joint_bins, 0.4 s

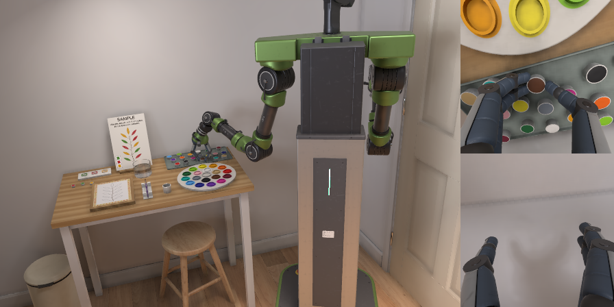R joints 0 15 138 0 -110 0, 618 -221 1156, 99 0 -13, 13 0 99, 126, tips 0 -75 146, 12 74 147, -12 74 147. L joints 54 13 97 -25 -79 -142, 342 664 822, 0 0 -100, -8 100 0, 22, tips 0 20 144, 12 -19 146, -12 -19 146. Torso joints 576. Base. Camera -1658 30 1746, 89 21 -40, 20 -98 -7

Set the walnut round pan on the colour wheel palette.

128 128 128 128 128 128 255 128 128 128 128 128 128 128 128 128 130 127 151 131 109 117 14 128 127 128 128 129 127 128 128 127 128 128 128 128
